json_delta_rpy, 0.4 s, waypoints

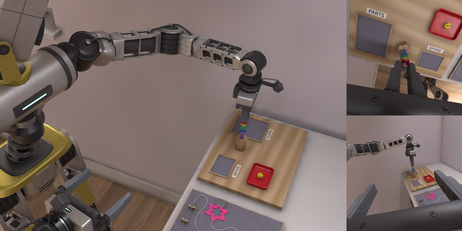R 398 -57 358, 0 100 -8, 100 1 5, 110. L 444 513 170, 0 0 -100, 26 -96 0, 13. Base. Camera 872 -443 1118, -44 59 -68, 80 60 0

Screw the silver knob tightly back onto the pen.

{"right": {"position": {"x": 0.3, "y": 0.2, "z": 0.2}}, "left": {"position": {"x": 0.5, "y": -0.3, "z": 0.0}, "rotation": {"roll": 0.0, "pitch": 0.0, "yaw": -0.2}, "grip": 0.21}, "base": {"forward": -0.2, "left": 0.0, "turn_left": 0.0}}
